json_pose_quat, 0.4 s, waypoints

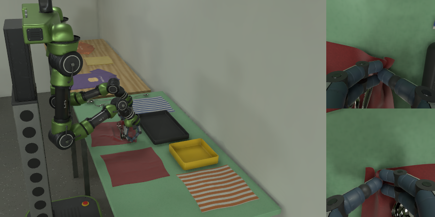R 414 -125 14, 0 0 -100, -100 1 0, 0, tips 0 -6 141, 12 7 143, -12 7 143. L 433 98 31, -1 1 -100, 100 -7 -1, 0, tips 0 5 142, 12 -6 144, -12 -7 145. Base. Camera -42 -1776 1014, 32 84 -43, 94 -35 3
{"right": {"position": [0.414, -0.125, 0.014], "rotation": [0.002, -0.703, 0.711, -0.002], "gripper": 0.000, "thumb": [0.000, -0.006, 0.141], "index": [0.012, 0.007, 0.143], "middle": [-0.012, 0.007, 0.143]}, "left": {"position": [0.433, 0.098, 0.031], "rotation": [0.004, -0.732, -0.681, 0.001], "gripper": 0.000, "thumb": [0.000, 0.005, 0.142], "index": [0.012, -0.006, 0.144], "middle": [-0.012, -0.007, 0.145]}, "base": [0.000, 0.000, 0.000]}

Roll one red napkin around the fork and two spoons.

{"right": {"position": [0.411, -0.126, 0.011], "rotation": [0.003, -0.700, 0.714, -0.001], "thumb": [0.000, 0.001, 0.139], "index": [0.012, 0.001, 0.142], "middle": [-0.012, 0.001, 0.142]}, "left": {"position": [0.433, 0.098, 0.032], "rotation": [-0.001, -0.730, -0.684, -0.001], "thumb": [0.000, -0.003, 0.138], "index": [0.012, 0.001, 0.141], "middle": [-0.012, 0.000, 0.141]}}
